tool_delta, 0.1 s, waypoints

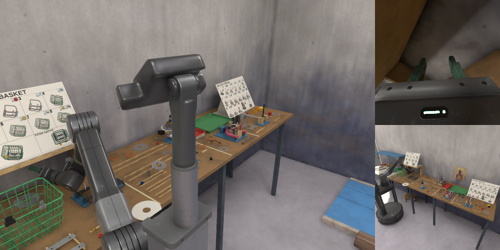R -717 683 1130, -91 -3 41, 26 73 63, 50. Base. Camera 812, 0 38 93, 100 1 0

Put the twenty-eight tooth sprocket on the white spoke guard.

R471524518495481468500 B500500500
